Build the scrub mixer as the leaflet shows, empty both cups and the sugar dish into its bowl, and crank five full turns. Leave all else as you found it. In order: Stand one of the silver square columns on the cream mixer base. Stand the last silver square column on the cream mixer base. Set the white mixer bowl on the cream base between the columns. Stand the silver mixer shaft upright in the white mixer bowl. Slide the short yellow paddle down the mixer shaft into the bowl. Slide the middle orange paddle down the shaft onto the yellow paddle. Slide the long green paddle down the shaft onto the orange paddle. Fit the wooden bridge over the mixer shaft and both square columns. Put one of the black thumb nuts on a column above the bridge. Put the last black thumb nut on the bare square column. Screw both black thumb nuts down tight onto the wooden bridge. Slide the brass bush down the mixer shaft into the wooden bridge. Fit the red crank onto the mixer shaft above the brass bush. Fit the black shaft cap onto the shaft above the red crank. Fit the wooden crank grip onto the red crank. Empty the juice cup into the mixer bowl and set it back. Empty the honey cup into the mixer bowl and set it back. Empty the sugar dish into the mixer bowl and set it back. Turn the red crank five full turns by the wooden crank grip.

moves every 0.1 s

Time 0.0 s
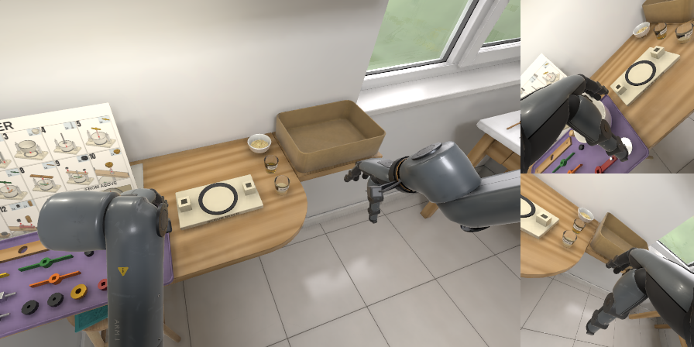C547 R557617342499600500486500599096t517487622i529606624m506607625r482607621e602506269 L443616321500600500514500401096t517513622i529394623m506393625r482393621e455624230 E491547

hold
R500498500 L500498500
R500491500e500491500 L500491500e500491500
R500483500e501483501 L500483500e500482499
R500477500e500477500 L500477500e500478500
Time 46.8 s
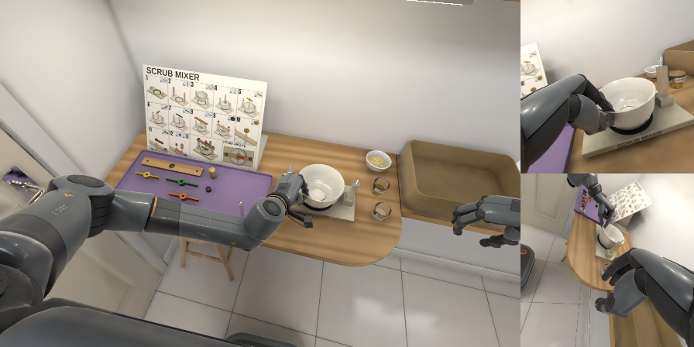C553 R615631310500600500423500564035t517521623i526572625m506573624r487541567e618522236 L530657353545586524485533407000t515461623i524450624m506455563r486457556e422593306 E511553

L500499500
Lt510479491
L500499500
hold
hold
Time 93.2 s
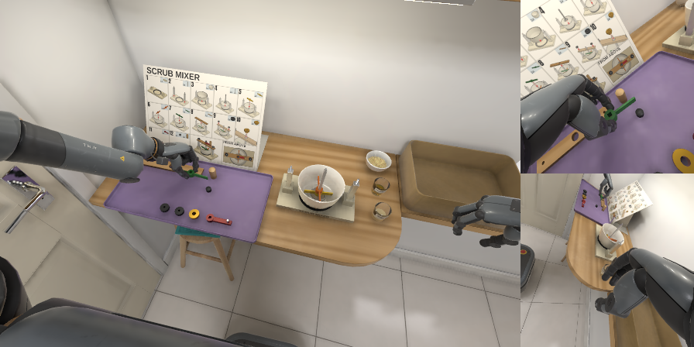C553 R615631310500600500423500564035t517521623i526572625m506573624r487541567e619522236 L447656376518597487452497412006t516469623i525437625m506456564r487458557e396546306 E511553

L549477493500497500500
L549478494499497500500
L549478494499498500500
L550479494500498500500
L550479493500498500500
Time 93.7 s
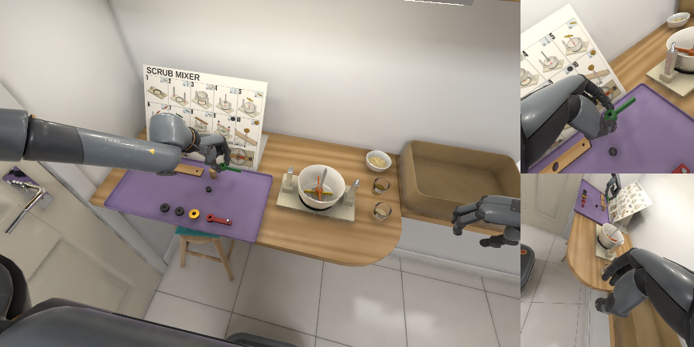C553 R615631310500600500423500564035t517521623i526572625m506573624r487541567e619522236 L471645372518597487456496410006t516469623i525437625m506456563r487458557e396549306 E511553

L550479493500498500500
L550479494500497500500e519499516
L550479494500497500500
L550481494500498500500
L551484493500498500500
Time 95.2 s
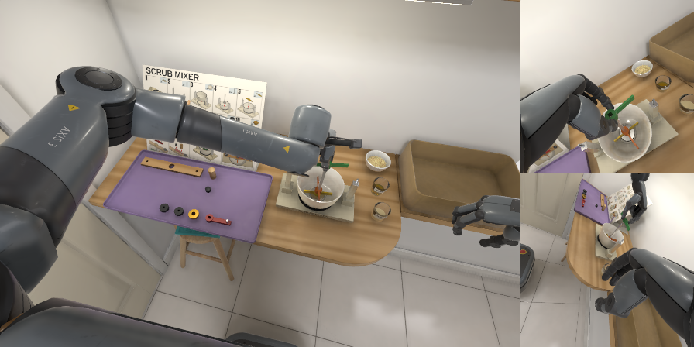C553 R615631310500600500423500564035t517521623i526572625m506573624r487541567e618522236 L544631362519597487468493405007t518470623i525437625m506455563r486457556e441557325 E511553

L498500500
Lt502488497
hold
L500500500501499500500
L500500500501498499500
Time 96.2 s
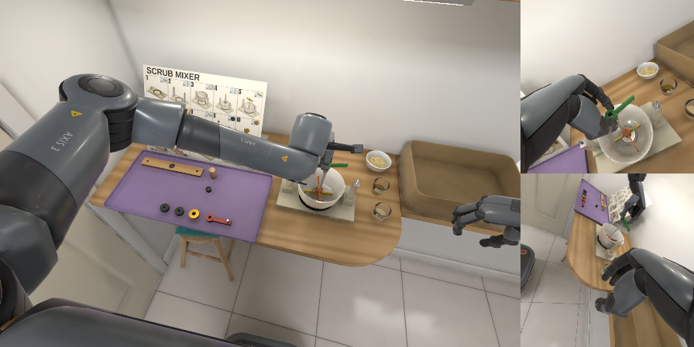C553 R615631310500600500423500564035t517521623i526572625m506573624r487541567e618522236 L544632362522597492475498403007t518470623i525437625m506455563r486457556e441560325 E511553

L499504499501498500500
L499505500
L499506500
L500505500
L500505500
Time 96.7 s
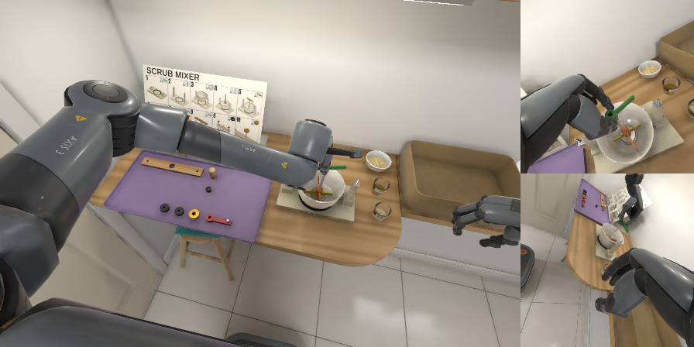C553 R615631310500600500423500564035t517521623i526572625m506573624r487541567e618522236 L544635362522597494477499403007t518470623i525437625m506455563r486457556e441562324 E511553

L500505500t501488497
L500505500
L500500500
hold
hold
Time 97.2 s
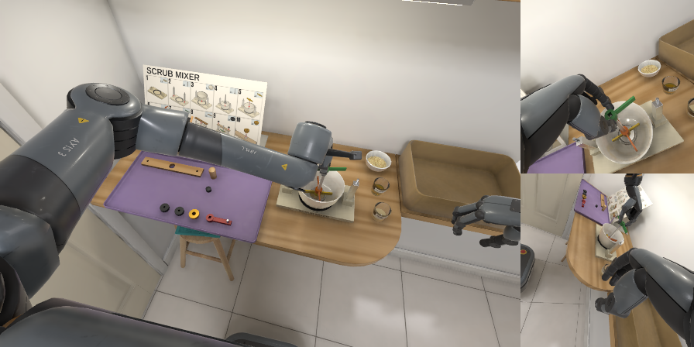C552 R615631310500600500423500564035t517521623i526572625m506573624r487541567e618522236 L544636362522597494477499403007t516469623i525438625m506455563r486457556e441563325 E511553

hold
hold
hold
L499496500
L499491500
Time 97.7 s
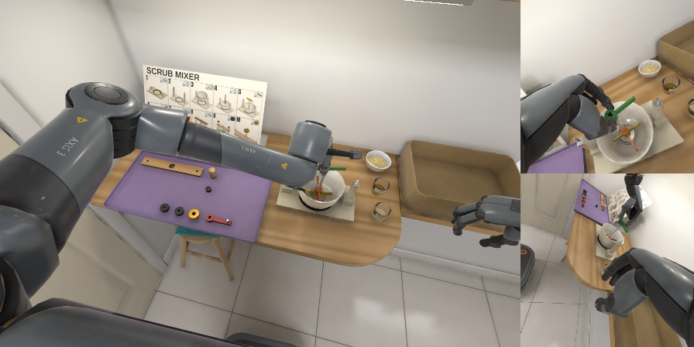C553 R615631310500600500423500564035t517521623i526572625m506573624r487541567e618522236 L544634362522597494477499403007t516469623i525438625m506455563r486457556e441563324 E511553

L500488500
L500490499
L500494499
hold
hold
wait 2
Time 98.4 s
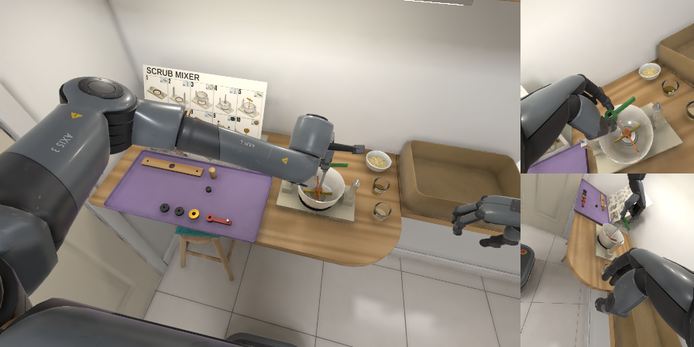C553 R615631310500600500423500564035t517521623i526572625m506573624r487541567e618522236 L544631361522597494477499403007t516469623i525438625m506455563r486457556e440561325 E511553

L500500501499501500500
L500501501499502500500
L500501501499503500500t504488497
L500502500499504501500
L501502501499505501500
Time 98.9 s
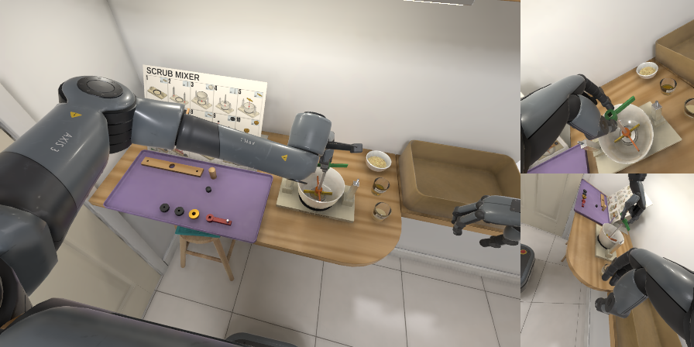C553 R615631310500600500423500564035t517521623i526572625m506573624r487541567e618522236 L544632362521597491473497404007t517469623i525437625m506455563r486457556e440560325 E511553

L501503500499504500500
L500504500
L500505500
L500505500
L499505500
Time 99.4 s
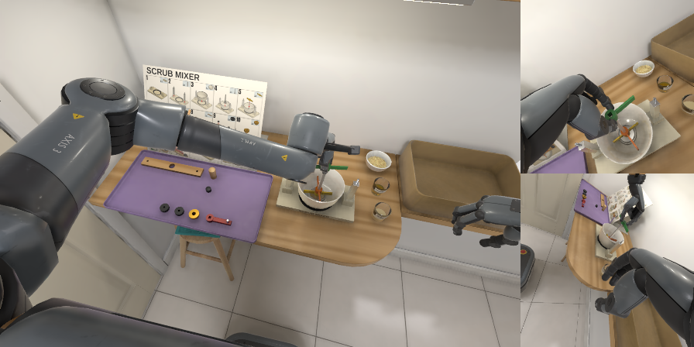C553 R615631310500600500423500564035t517521623i526572625m506573624r487541567e618522236 L544634362521597490470496405007t517469623i525437625m506455563r486457556e441561325 E511553

L500505500
L500506499
L500505499
L500504500
L500503500
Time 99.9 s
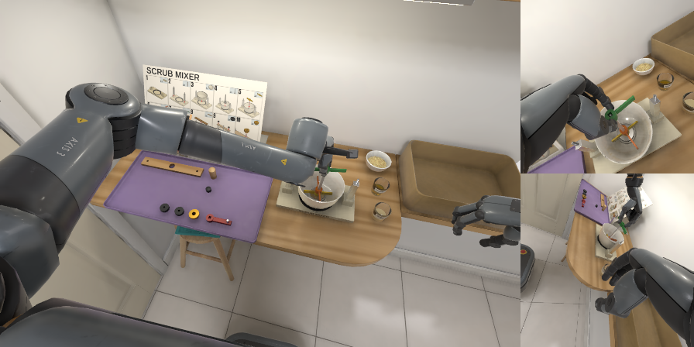C553 R615631310500600500423500564035t517521623i526572625m506573624r487541567e618522236 L544637362521597490470496405007t517470623i525437625m506455563r486457556e441563324 E511553

L500503500
L500501500
hold
hold
L500506500e502500500
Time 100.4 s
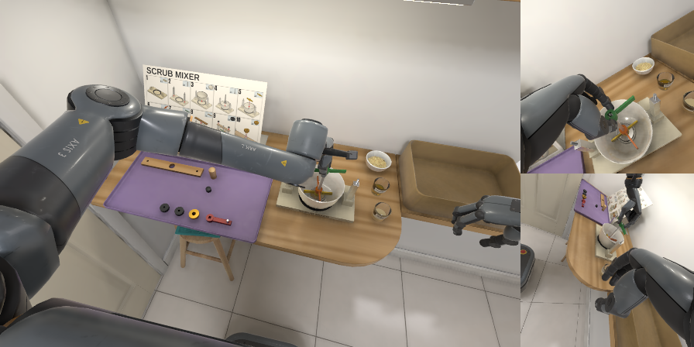C553 R615631310500600500423500564035t517521623i526572625m506573624r487541567e618522236 L544638362521597490470496405007t517470623i525437625m506455563r486457556e441564324 E511553

L500514500
L500522500
L499527500
L500529499
L500528500500501500500e508515496
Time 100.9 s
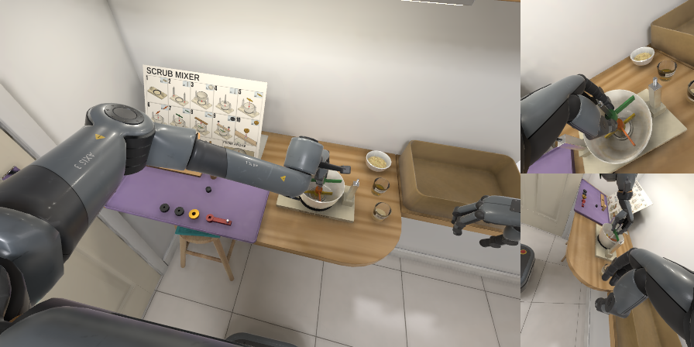C553 R615631310500600500423500564035t517521623i526572625m506573624r487541567e618522236 L544651362520597489470496405007t517469623i525437625m506455563r486457556e444570322 E511553

L500523499e507511497
L500517500
L500511500
L499506500
L500503499
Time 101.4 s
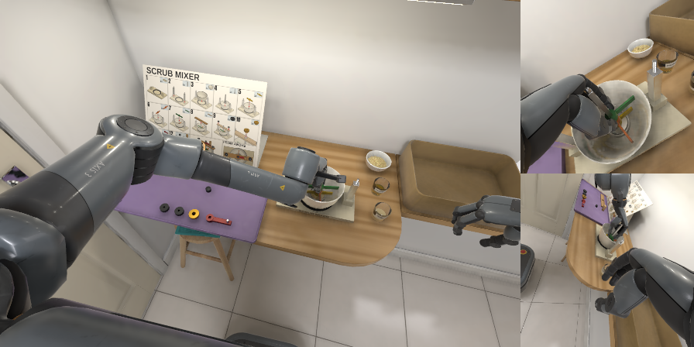C553 R615631310500600500423500564035t517521623i526572625m506573624r487541567e618522236 L544658362520597489469496405007t517469624i525437625m506455563r486457556e446575321 E511553

hold
Lt502488497
hold
Lt501491498i499510497
Lt501497499i500503499
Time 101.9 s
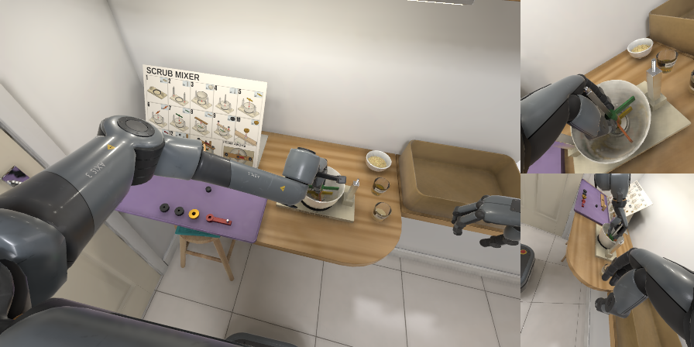C553 R615631310500600500423500564035t517521623i526572625m506573624r487541567e618522236 L544658362520597489469496405007t517470624i525437625m506455563r486457556e446575321 E511553

Lt501501500i500499500
Lt501501500i500499500
Lt500502500i500498500
Lt500502500i500498500
Lt500504500i500497500
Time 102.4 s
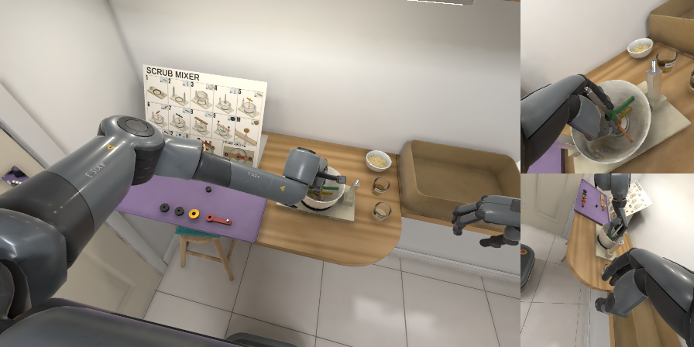C553 R615631310500600500423500564035t517521623i526572625m506573624r487541567e618522236 L544658362520597489469496405012t517473624i525434625m506455563r486457556e446575321 E511553

Lm500501503r500501502
Lt500502500m500500506r500501505
Lm500500506r500500506
L499498500t500502500i500498500m500500506r500501505
L499489501m500501505r500501505
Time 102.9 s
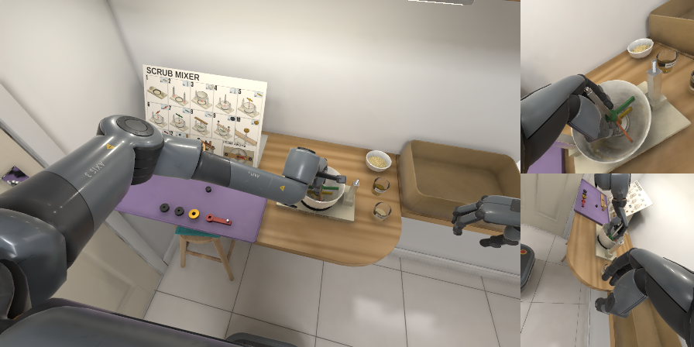C553 R615631310500600500423500564035t517521623i526572625m506573624r487541567e618522236 L544657362520597489469496405016t517476624i525431625m506456571r487458563e446575321 E511553

L500478501t500501500i500499500m500501504
L500464500r500501503e492478507
L499454500t500502500i500498500e489471508
L492453502500499500500t500506500i501494500m500500501e485470507
L483459504500498501500e480473504
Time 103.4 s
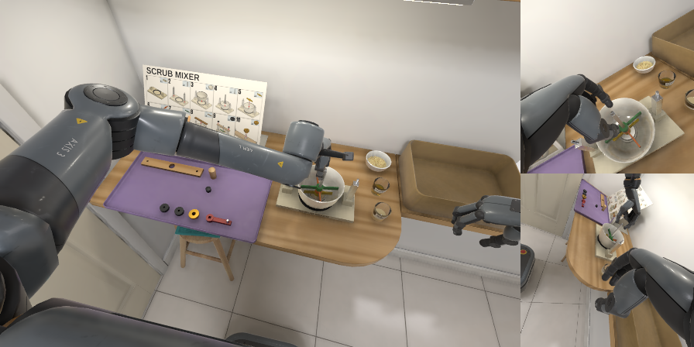C553 R615631310500600500423500564035t517521623i526572625m506573624r487541567e618522236 L542636362521597490470497405021t517480624i526427625m506456574r487460566e440563324 E511553

L469476508500498502500e473480500
L457493511500498502500e467488496
L450505512500497502500e465492493
L450508513501497503500
L451510512501497503500
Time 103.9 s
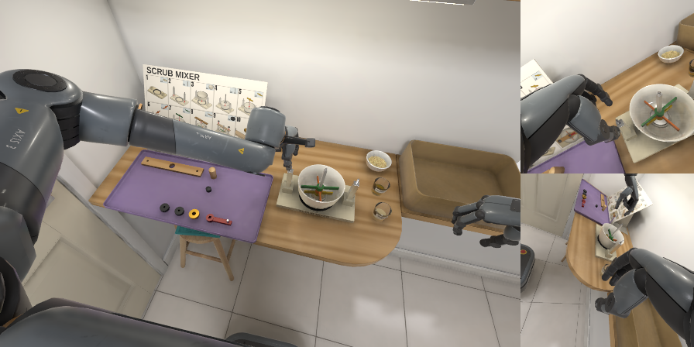C553 R615631309500600500423500564035t517521623i526572625m506573624r487541567e619522236 L518634369517598493475497403025t517482624i526425625m506456575r487460566e424556322 E511553

L451511512501497503500
L451512512501497503500
L452512512501497502500e476496488
L452512512501497502500e478495488
L451512512501497502500e477496486
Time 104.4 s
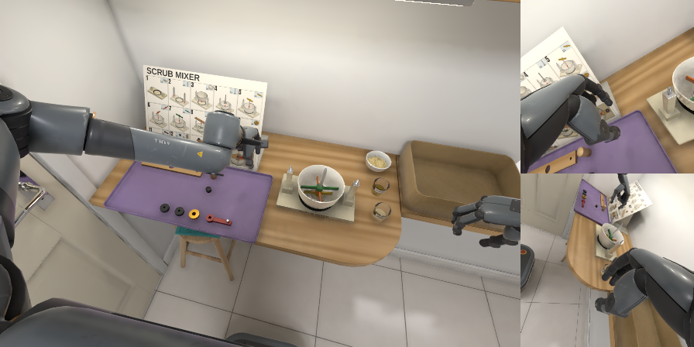C553 R615631310500600500423500564035t517521623i526572625m506573624r487541567e618522236 L491641376513599496481498402025t517482624i526425625m506456575r487460566e409555315 E511553

L451513511501497503500e479498486
L452512512501497503500e482498487
L452512512501497502500e484497488
L452512512501497502500
L451513512501497503500
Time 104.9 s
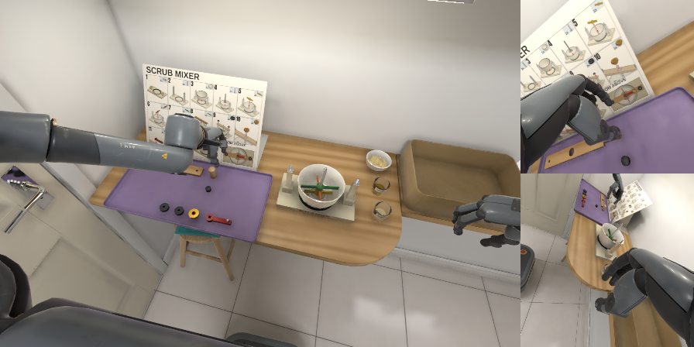C553 R615630310500600500423500564035t517521623i526572625m506573624r487541567e618522236 L465647383509600498486499401025t517482624i526425625m506456575r487460566e399553308 E511553

L451512512501497503500
L452512512501497502500
L452512513502497502500
L451512513502497503500e494502493
L452512512501497503500e496502495
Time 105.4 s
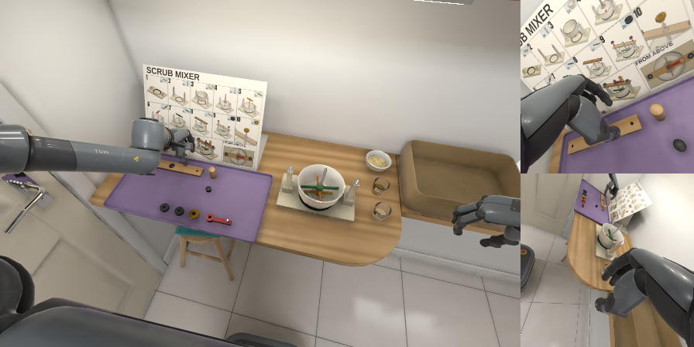C553 R615631310500600500423500564035t517521623i526572625m506573624r487541567e619522236 L438654390504600501492501400025t517482624i526425625m506456575r487460566e394555303 E511553

L453512512501497502500e497506496
L455513511501497502500e498507496
L469512508501498502500e501509500
L485513503e502510500
L495507501e501507500
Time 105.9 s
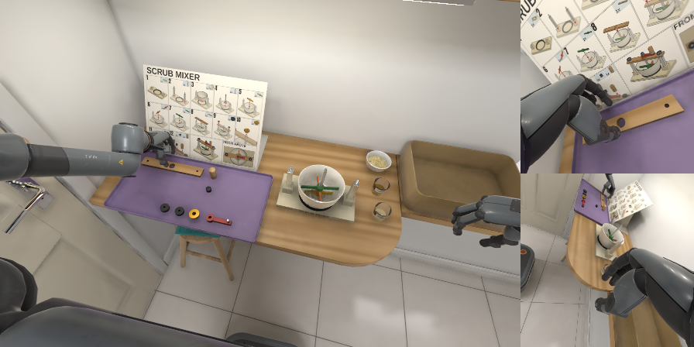C553 R615631310500600500423500564035t517521623i526572625m506573624r487541567e619522236 L421661394501600502495502400025t517482624i526425625m506456575r487460566e394559302 E511553

Le500502500
hold
hold
L500508500
L500517499500500501500
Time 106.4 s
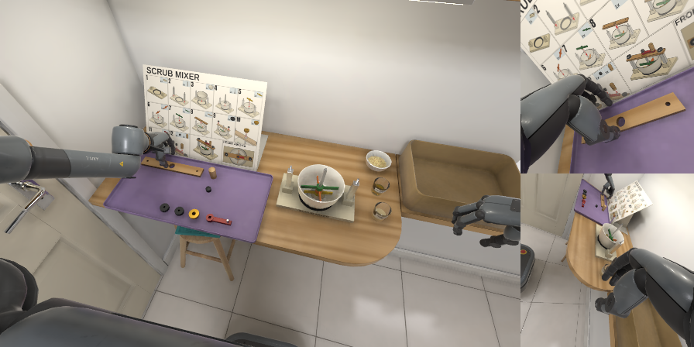C553 R615631310500600500423500564035t517521623i526572625m506573624r487541567e618522236 L421664395501600502495502400025t517482624i526425625m506456575r487460566e394561302 E511553

L501520499
L500517500
L500513500
L500509499
hold
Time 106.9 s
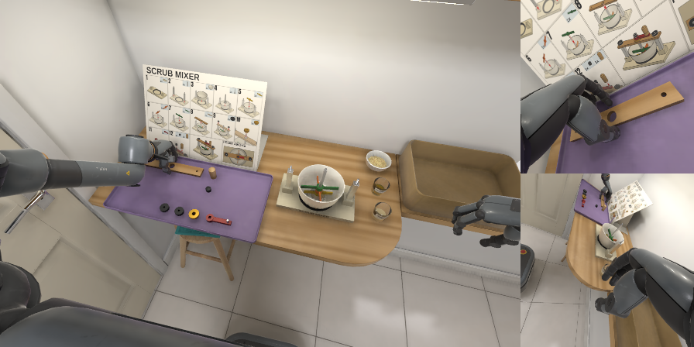C553 R615631310500600500423500564035t517521623i526572625m506573624r487541567e618522236 L421671394500600502495502400025t517482624i526425625m506456575r487460566e396568302 E511553

L500501500
hold
Lt500496500i500503500
Lt500494500i500505500
Lt500494500i500506500
Lt500495500i500506500
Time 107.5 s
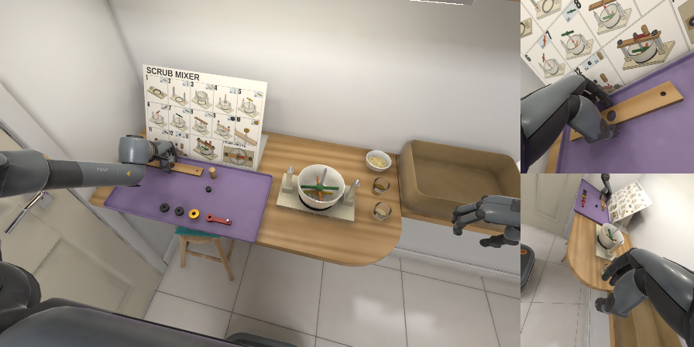C553 R615631310500600500423500564035t517521623i526572625m506573624r487541567e618522236 L421671394500600502495502400018t517478624i526429625m506456575r487460566e396568302 E511553

Lt500496500i500503500
Lt500495499i499506499m500500499
Lt501489498i499511497m500500497r500500497
Lt502485496i499516495
Lm500500497r500500497
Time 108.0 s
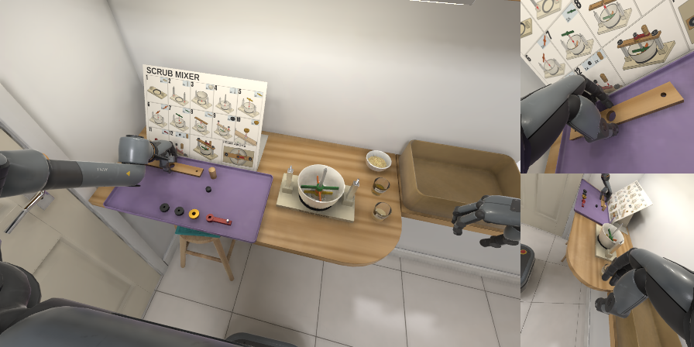C553 R615631310500600500423500564035t517521623i526572625m506573624r487541567e618522236 L421671394500600502495502400016t516476624i525432625m506456572r487460564e396568302 E511553

Lt502483496i498516495m500500497r500500497
Lm500500497r500500497
Lm500500497r500500497
hold
L500498500t504484496m500500497r500499497
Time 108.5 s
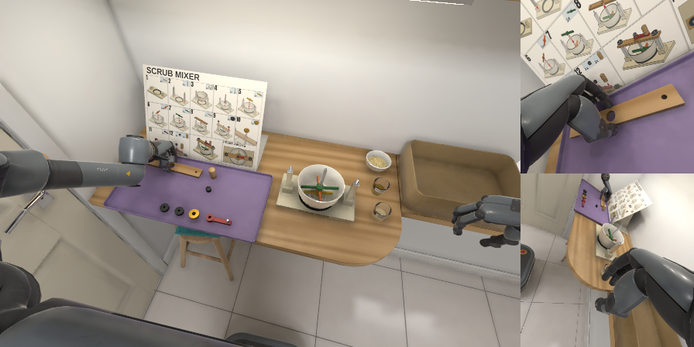C553 R615631310500600500423500564035t517521623i526572625m506573624r487541567e618522236 L421671394500600502495502400015t515476623i525432625m506456568r487460560e396568302 E511553

L500489500
L501477500m500500497r500499498
L508465498
L519459495500499500500m500499498r500499499e492467499
L532464491e496473501
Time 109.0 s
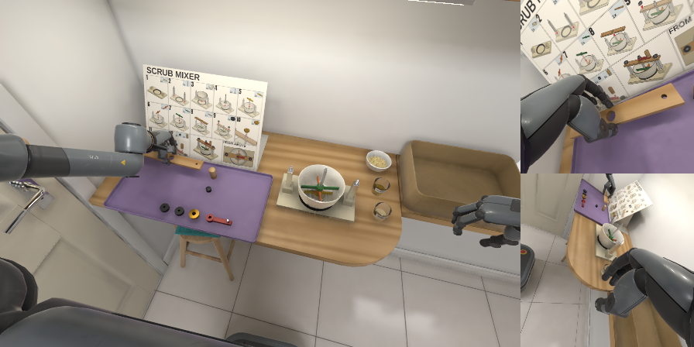C553 R615631309500600500423500564035t517521623i526572625m506573624r487541567e619522236 L424660394500600503495503400015t515476623i525432625m506456565r487458557e393557301 E511553

L541473489500499500500e500484503
L546480488e504490506
L548482489500499500500
L549483488
L548483488500499500500
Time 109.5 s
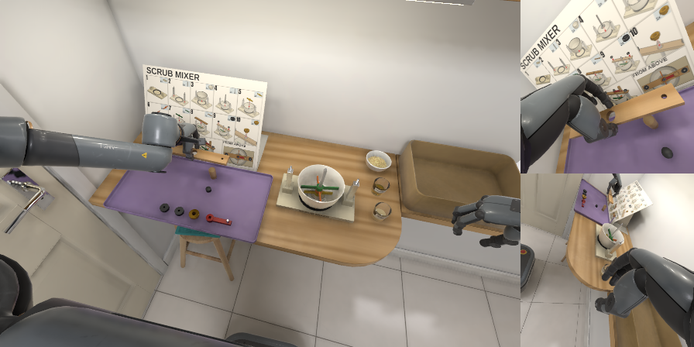C553 R615631310500600500423500564035t517521623i526572625m506573624r487541567e618522236 L449646387500600503497503400016t515476623i525432625m506455564r487458557e395552304 E511553

L548482488t505483496
L548482487500499500500e515498514
L548482488e518497516
L548483488e521499517
L549484488499499499500e523501517
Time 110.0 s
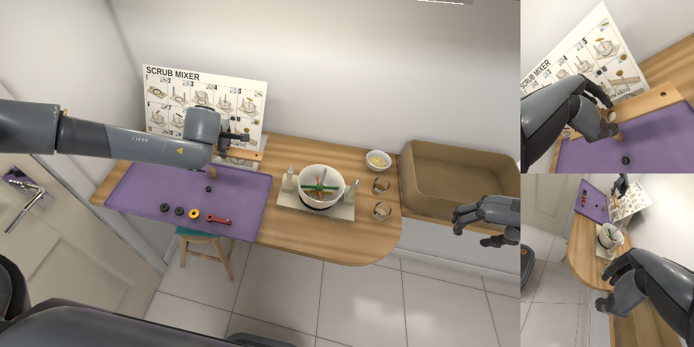C553 R615631309500600500423500564035t517521623i526572625m506573624r487541567e618522236 L476636380500600503499503400016t517476624i525432625m506455564r487458557e403551312 E511553

L549484488e524502516
L549487487500499500500e527504516
L549488487e532504517
L550490488500499500500e535505516
L550491488500499500500e538505515
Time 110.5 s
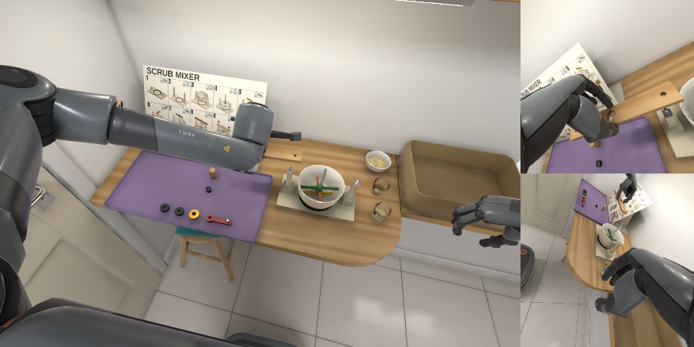C553 R615631310500600500423500564035t517521623i526572625m506573624r487541567e619522236 L500630373500600502501502400016t517476624i525432625m506455564r487458557e419554321 E511553

L550493487e540505513
L550495487500499500500e541506510
L551496487e546507508
L551499487501499500500e547506505
L550500487
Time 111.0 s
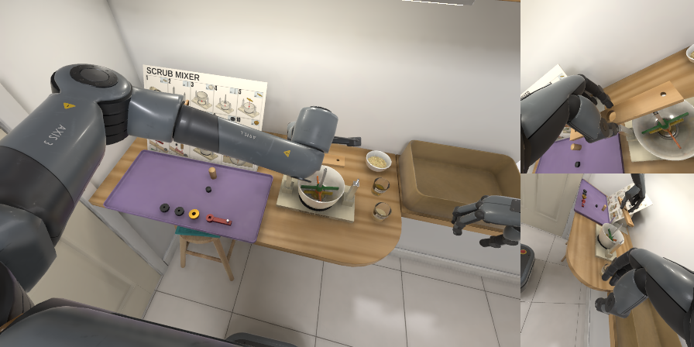C553 R615631310500600500423500564035t517521623i526572625m506573624r487541567e619522236 L530627365500600502503502400016t517476624i525432625m506455564r487458557e443557326 E511553

L546502488500499499500
L530507492
L512511496
L501508499
hold
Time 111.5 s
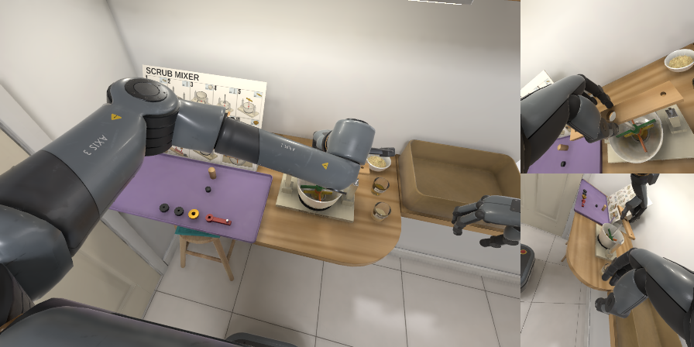C553 R615631310500600500423500564035t517521623i526572625m506573624r487541567e618522236 L544631361500600502504502400016t517476624i525432625m506455564r487458557e456561324 E511553

L499500500
hold
hold
L500500500500501501500
L500501500500502501500
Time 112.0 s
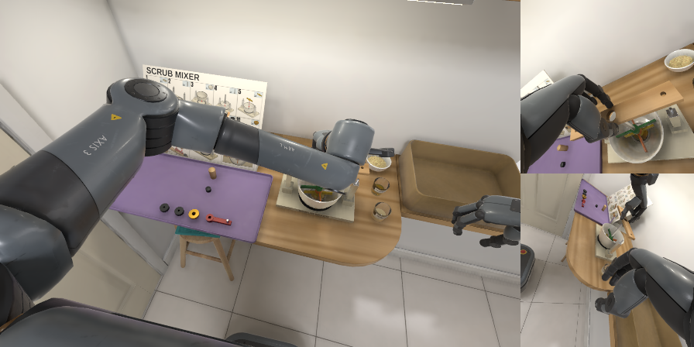C553 R615631310500600500423500564035t517521623i526572625m506573624r487541567e618522236 L544631361500600502504502400016t517476624i525432625m506455564r487458557e456561324 E511553

L500501500499503500500
L500502499499504500500
L500502499499504501500
L500503499499504501500
L500504500499503501500
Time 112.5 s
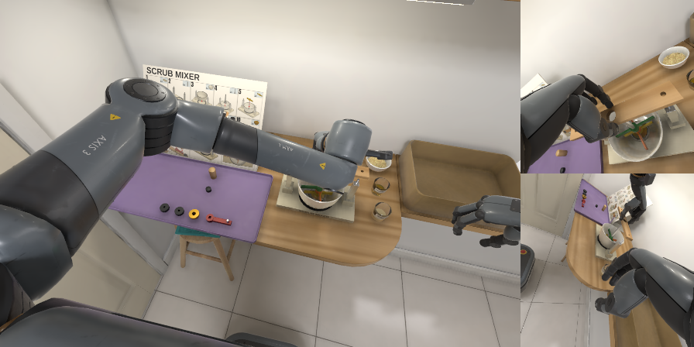C553 R615631310500600500423500564035t517521623i526572625m506573624r487541567e618522236 L544632361499600500497500400016t517476624i525432625m506455564r487458557e455561324 E511553

L499505500
L499505500
L500506499e502499500
L500506499
L500505500
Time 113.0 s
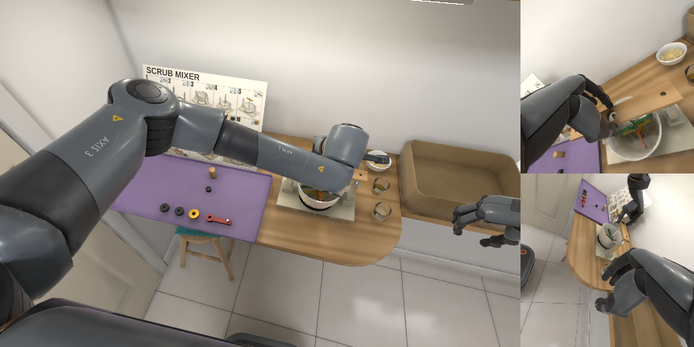C553 R615631310500600500423500564035t517521623i526572625m506573624r487541567e618522236 L544635361499600500496500400016t517476624i525432625m506455564r487458557e456561324 E511553

L500505500
L500505500
L500505500
L500505500
L499505500
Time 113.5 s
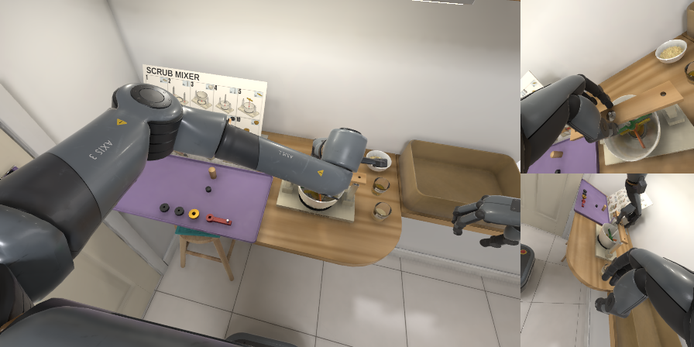C553 R615631310500600500423500564035t517521623i526572625m506573624r487541567e618522236 L544638361499600500496499400016t517476624i525432625m506455564r487458557e457563324 E511553

L499505500
L500505500
L500505500
L500505500t502483496
L500505499
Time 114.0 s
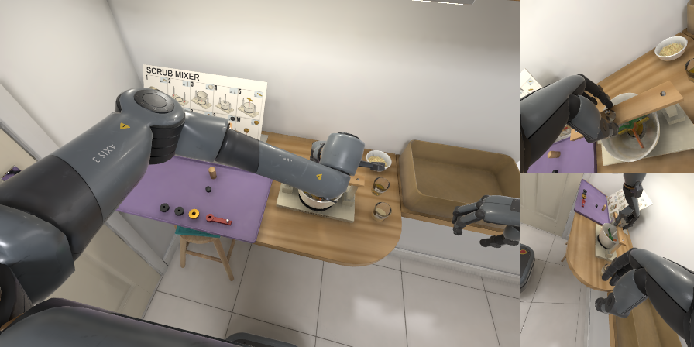C553 R615631310500600500423500564035t517521623i526572625m506573624r487541567e618522236 L544641361499600500496499400016t517476624i525432625m506455564r487458557e457565323 E511553

L500505499
L500505500
L500504500
L499503500
L500500500
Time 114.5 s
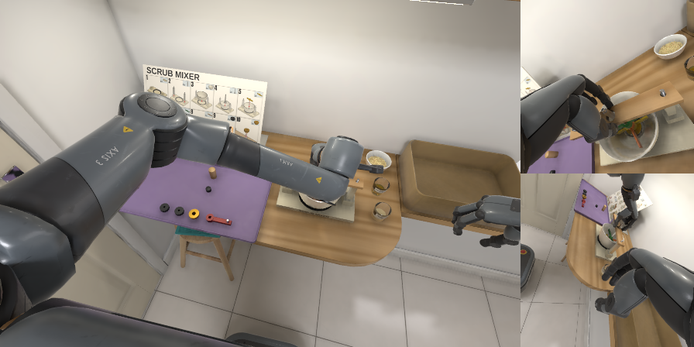C553 R615631310500600500423500564035t517521623i526572625m506573624r487541567e618522236 L544643361499600500496500400016t516476623i525432625m506455564r487458557e458566323 E511553

hold
L500500500
hold
hold
hold
Lt504484496i499515496r500499499
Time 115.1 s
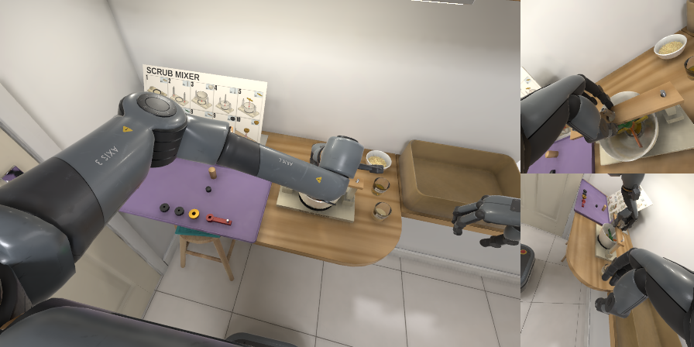C553 R615631310500600500423500564035t517521623i526572625m506573624r487541567e618522236 L544643361499600500496500400016t516476623i525432625m506455564r487458557e457566323 E511553

Lt503490498i499507499m500502504r500499500
Lt502506502i501492502m500500525r500500502
Lt501524502i502474502m500480551r500501505
Lt500531500i503470500m500446554r500500506
Lt500530496i503474496m500443534r500502507
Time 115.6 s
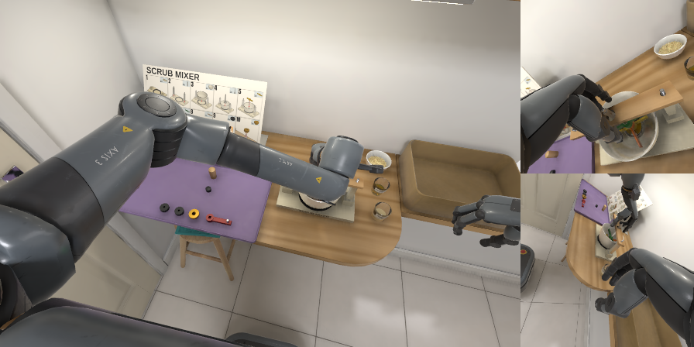C553 R615631310500600500423500564035t517521623i526572625m506573624r487541567e618522236 L544643361499600500496500400042t517490626i527414628m506449604r487458560e457566323 E511553

Lt500517496i501486496r500502506
Lm500476501
Lm500489499
hold
hold
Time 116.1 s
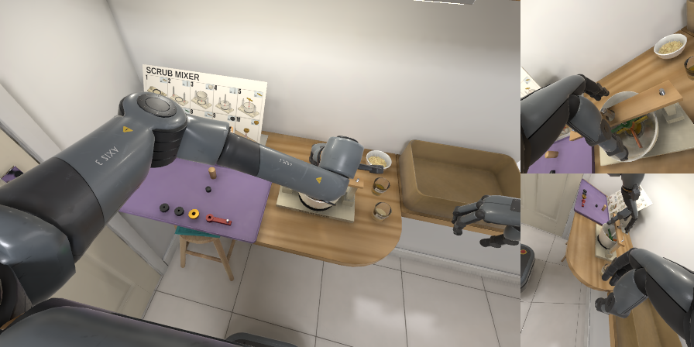C553 R615631309500600500423500564035t517521623i526572625m506573624r487541567e618522236 L544643361499600499496499400096t517512622i529398625m506393625r487460567e457566323 E511553

L496490499500501500500
L489481498500503500500t500498501i500501500m500503500
L474481497500506500500t500493502i499506500m500509500
L459486495499509500500t500489502i499510500m500512500
L451489494499510500500t500487501i499508499m500512500e446483500
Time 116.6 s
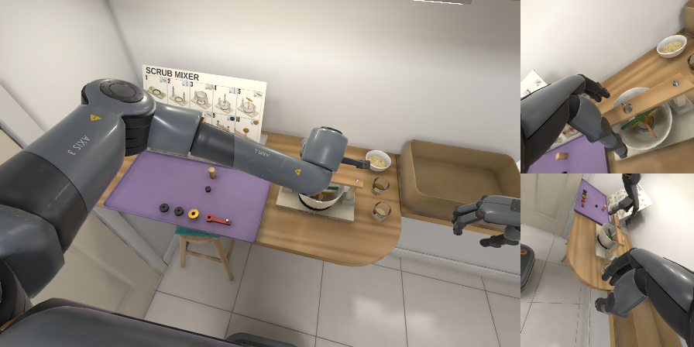C553 R615631310500600500423500564035t517521623i526572625m506573624r487541567e618522236 L533636360499600500487500401087t517507624i528405626m506401624r487460567e443561325 E511553

L450490494499511499500i499508499m500512500e445481495
L450493493499511500500i499510500m500512500e446482490
L451497493499511500500t500495499i499511500m500512500
L452505493499511500500t499491499i499511500m500512500
L453513494499510500500t499490500i500504500m500505500
